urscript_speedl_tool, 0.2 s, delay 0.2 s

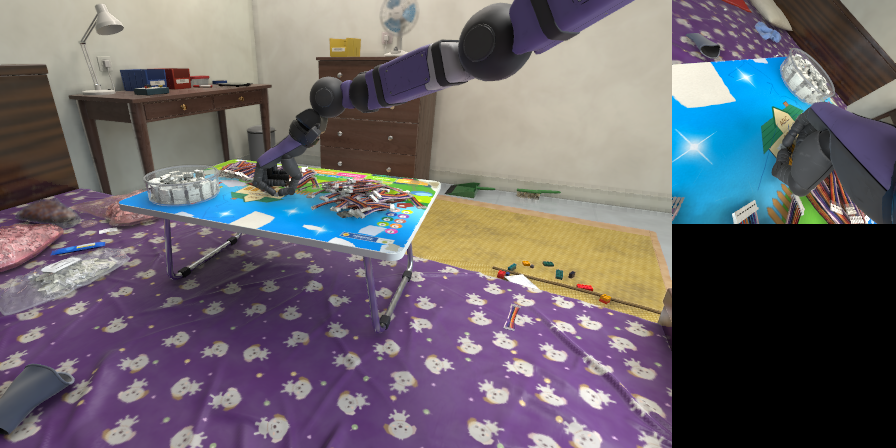R -128 279 791, 1 100 0, -99 1 12, 0, tips 17 37 104, 19 56 103, 7 37 87, -8 31 78, -19 32 71. Base. Camera 494, 0 40 92, 100 1 0

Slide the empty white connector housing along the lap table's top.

speedl(in_tool([0.057, 0.021, -0.006, 0.00, 0.00, -0.09]), a=5)
rq_move(255)
set_thumb([0.000, 0.005, -0.004])
set_index([0.001, -0.009, -0.003])
set_middle([0.000, -0.004, -0.006])
set_ring([0.000, 0.000, 0.000])
set_little([0.003, -0.005, -0.010])
set_base([0.000, 0.000, 0.00])
